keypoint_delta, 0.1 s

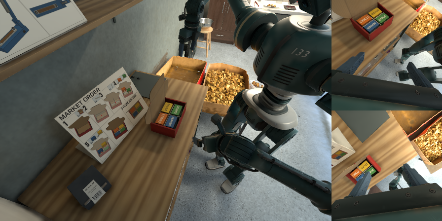R 108 413 806, -7 99 9, 73 -1 69, 84. L 168 536 346, -11 74 66, 98 -1 18, 110. Base. Camera 752, 0 74 67, 100 1 0

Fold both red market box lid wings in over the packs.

R500500500500499500500499500 L500500500501500500501499500 B504510429
